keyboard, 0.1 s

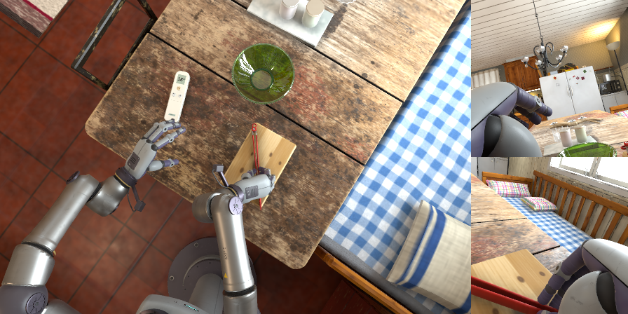R 57 929 37, 8 92 37, 100 -9 2, 5, tips 17 41 135, 23 62 137, 6 63 136, -13 65 132. L -187 846 110, 68 63 37, -23 66 -71, 106, tips 17 13 136, 28 -115 137, 5 -116 138, -18 -116 134. Camera 1847, -1 100 9, 100 1 0

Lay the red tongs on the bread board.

R> r1 x5 thumb -1 -11 5 index 0 7 3 middle 0 6 3 ring 0 2 1 L> x1
